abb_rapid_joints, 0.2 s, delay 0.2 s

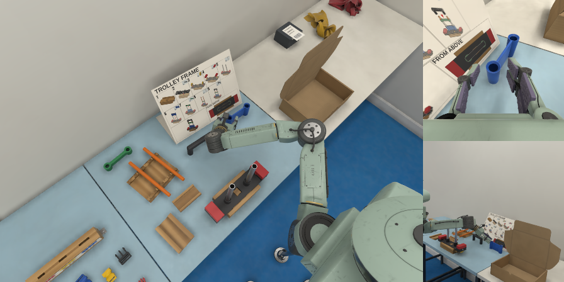R joints 55 102 -105 109 -134 99 118, 793 -214 85, 38 -75 -54, -89 -45 0, 56. Torso joints 603. Base. Camera 385 319 1142, 32 -33 -89, -68 -73 3
MoveAbsJ [55.4,101.7,-105.2,108.5,-134.2,98.8,118.0], vmax, fine, tool0;
g_MoveTo 55.9;
Set_torso [603.1];
Set_base [0.0,0.0,0.0];

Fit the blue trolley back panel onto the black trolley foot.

MoveAbsJ [55.1,98.4,-109.2,106.1,-138.3,96.0,119.3], vmax, fine, tool0;
Set_base [-0.2,-0.1,0.0];
